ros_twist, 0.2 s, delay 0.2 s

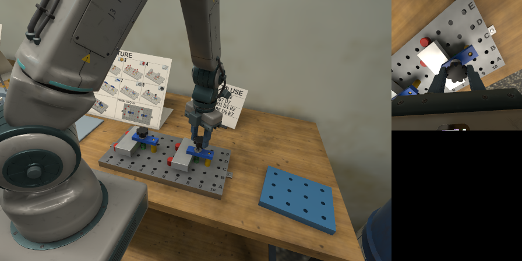R 411 -195 124, 0 0 -100, -51 -86 0, 40. Base. Camera -131 -283 552, 80 15 -58, 25 -96 9

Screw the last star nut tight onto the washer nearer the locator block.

twist: {linear: {x: 0.004, y: 0.004, z: -0.017}, angular: {x: 0.00, y: 0.00, z: 0.00}}
gripper: {position: 0.026}
cmd_vel: {linear: {x: 0.000, y: 0.000}, angular: {z: 0.00}}
